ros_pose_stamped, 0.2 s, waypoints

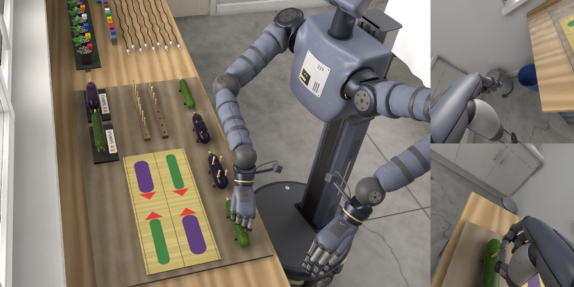R 495 259 832, 4 7 -100, 45 89 8, 0, tips 17 38 105, 19 54 107, 6 45 63, -10 43 56, -22 42 51. L 428 510 974, 0 0 -100, -97 -22 0, 96, tips 15 12 123, 21 -106 124, 4 -106 125, -13 -107 122, -28 -104 102. Base. Camera 1068 981 2042, -37 -62 -69, -88 46 6
right_pose: {position: {x: 0.4953, y: 0.2595, z: 0.8321}, orientation: {x: 0.229, y: 0.973, z: 0.040, w: 0.010}}
right_gripper: {position: 0.0000}
right_thumb: {thumb_x: 0.0175, thumb_y: 0.0382, thumb_z: 0.1053}
right_index: {index_x: 0.0193, index_y: 0.0536, index_z: 0.1072}
right_middle: {middle_x: 0.0065, middle_y: 0.0448, middle_z: 0.0625}
right_ring: {ring_x: -0.0104, ring_y: 0.0427, ring_z: 0.0560}
right_little: {little_x: -0.0221, little_y: 0.0419, little_z: 0.0510}
left_pose: {position: {x: 0.4278, y: 0.5097, z: 0.9738}, orientation: {x: -0.782, y: 0.623, z: 0.000, w: 0.002}}
left_gripper: {position: 0.0960}
left_thumb: {thumb_x: 0.0150, thumb_y: 0.0120, thumb_z: 0.1231}
left_index: {index_x: 0.0211, index_y: -0.1057, index_z: 0.1242}
left_middle: {middle_x: 0.0040, middle_y: -0.1062, middle_z: 0.1253}
left_ring: {ring_x: -0.0125, ring_y: -0.1069, ring_z: 0.1215}
left_little: {little_x: -0.0282, little_y: -0.1044, little_z: 0.1022}
base: {forward: 0.0000, left: 0.0000, turn_left: 0.000}

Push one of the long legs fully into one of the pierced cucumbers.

right_pose: {position: {x: 0.4962, y: 0.2572, z: 0.8212}, orientation: {x: 0.230, y: 0.972, z: 0.034, w: 0.009}}
right_thumb: {thumb_x: 0.0205, thumb_y: 0.0601, thumb_z: 0.0907}
right_index: {index_x: 0.0233, index_y: 0.0333, index_z: 0.0915}
right_middle: {middle_x: 0.0065, middle_y: 0.0448, middle_z: 0.0630}
right_ring: {ring_x: -0.0106, ring_y: 0.0429, ring_z: 0.0558}
right_little: {little_x: -0.0216, little_y: 0.0423, little_z: 0.0512}
left_pose: {position: {x: 0.4296, y: 0.5104, z: 0.9727}, orientation: {x: -0.782, y: 0.623, z: 0.001, w: 0.001}}
